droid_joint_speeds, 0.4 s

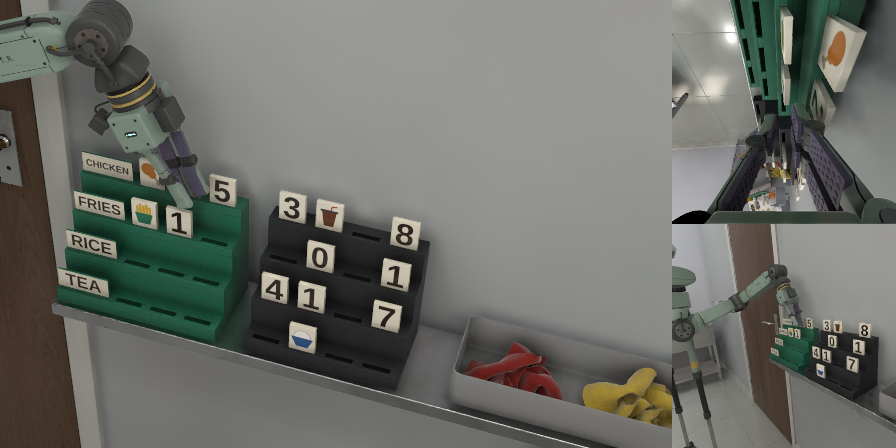R joints -74 104 70 94 -107 -83 12, 765 167 971, 37 -19 -91, 59 80 8, 16. Torso joints 556. Camera 553 -966 1782, 29 75 -60, 95 -32 6

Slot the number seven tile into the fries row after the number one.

[0.52, 0.07, 0.18, -0.32, 0.08, 0.08, -0.16, 0.87, 0.000]
